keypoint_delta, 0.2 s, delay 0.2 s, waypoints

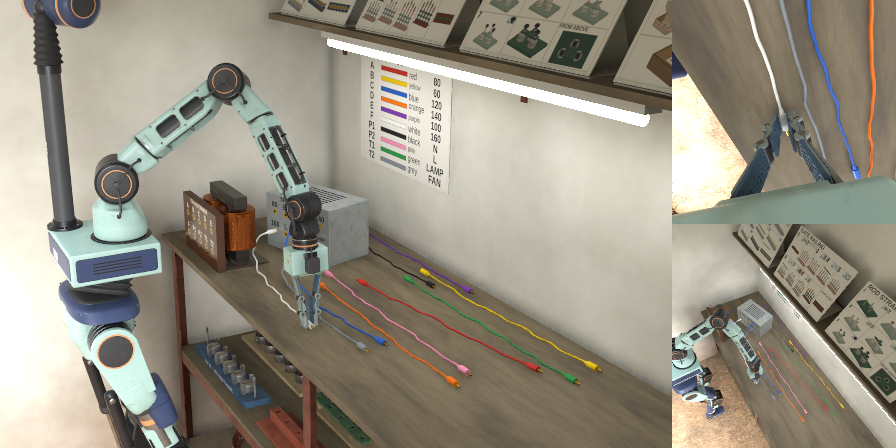R -72 945 2121, 4 100 -8, 91 0 41, 13. Base. Camera 966, 0 31 95, 100 1 0

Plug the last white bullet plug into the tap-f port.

R499495502511500505489500495 B500500500
